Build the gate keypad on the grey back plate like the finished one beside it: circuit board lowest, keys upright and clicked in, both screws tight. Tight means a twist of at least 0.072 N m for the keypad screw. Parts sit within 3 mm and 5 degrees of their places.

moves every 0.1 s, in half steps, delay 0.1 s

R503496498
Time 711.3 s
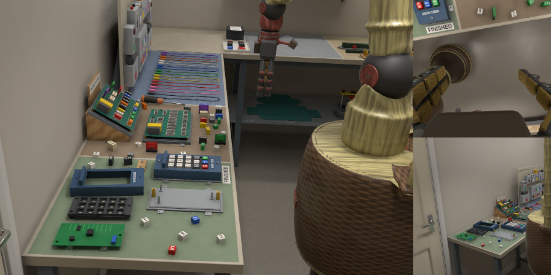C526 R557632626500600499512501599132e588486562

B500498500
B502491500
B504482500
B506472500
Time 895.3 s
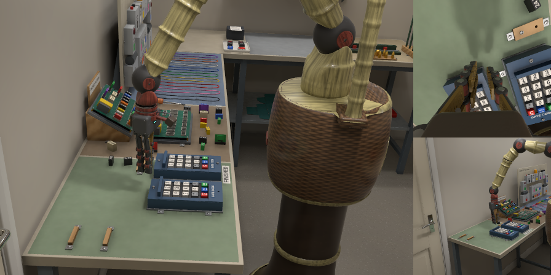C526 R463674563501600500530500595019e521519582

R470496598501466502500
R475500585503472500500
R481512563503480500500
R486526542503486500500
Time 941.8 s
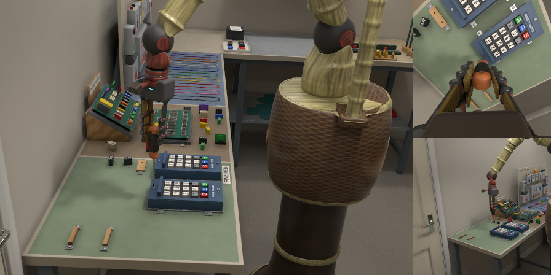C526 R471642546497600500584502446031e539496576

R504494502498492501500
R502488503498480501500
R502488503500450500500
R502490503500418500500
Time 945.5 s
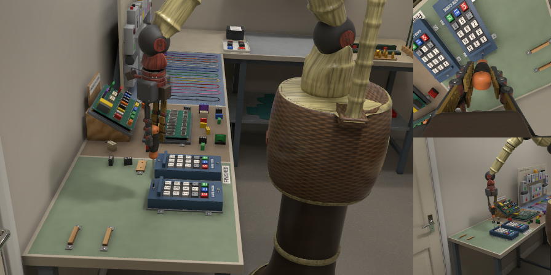C526 R471642545500600503445503416031e538497575

R502500503498610501500
R502500503498622501500
R501500502500626500500
R501500502500626500500
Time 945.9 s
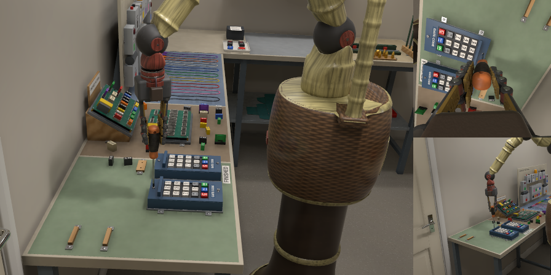C526 R471642545502600502403502476031e537498576

R502500503498626501500
R504500505498626501500
R504500505498628501500
R502500503498628501500
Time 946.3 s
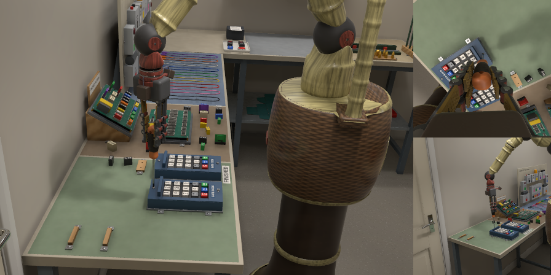C526 R471642545503600500419502558031e537498576

R502500503498626501500
R502500503498626501500
R505500504498626501500
R505500504498628501500
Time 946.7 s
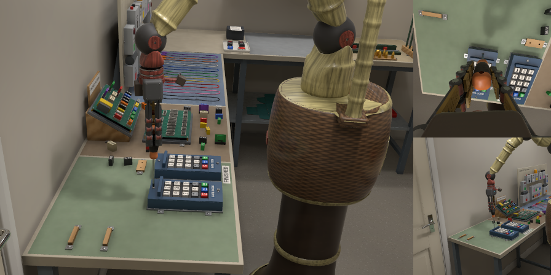C526 R470642546503600498492502600031e537498577

R504500502498628501500
R504500502500626500500
R504500502500626500500
R504500502498626501500
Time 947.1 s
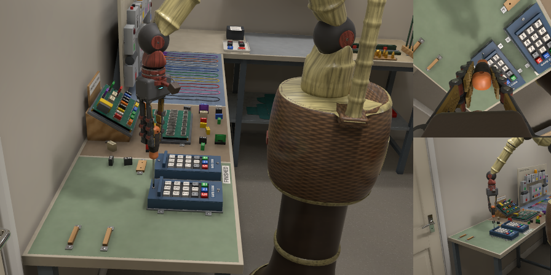C526 R471642546500600497571502570031e538497578

R504500502498626501500
R506500501498624501500
R506500501498618501500
R504500502498602501500
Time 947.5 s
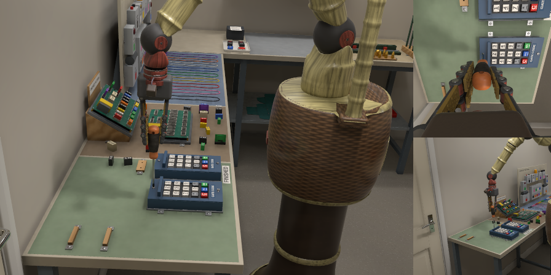C526 R471642546498600498600502492031e539497577

R503500500498582501500
R503500500500550500500
hold
R502500503498504501500
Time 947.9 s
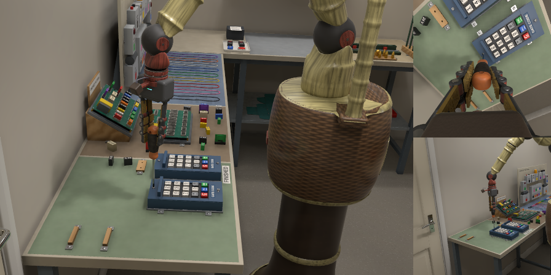C526 R471642545497600500585502447031e539497577

hold
hold
R504494502500492500500
R504488502500478500500
